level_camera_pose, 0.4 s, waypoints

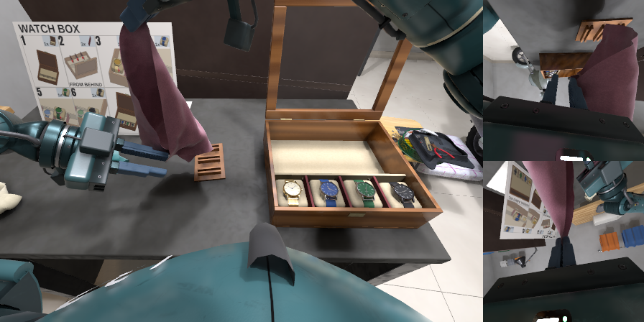R -139 78 315, -79 53 30, -37 -3 -93, 2. L -148 281 238, 81 54 20, -5 -29 96, 21. Base. Head 6 49. Camera 428, 0 75 66, 100 0 0
R465519329421553530463497407002 L463570310581554520495471596021 B500500500 E500500

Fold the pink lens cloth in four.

R465519329421553530463497407000
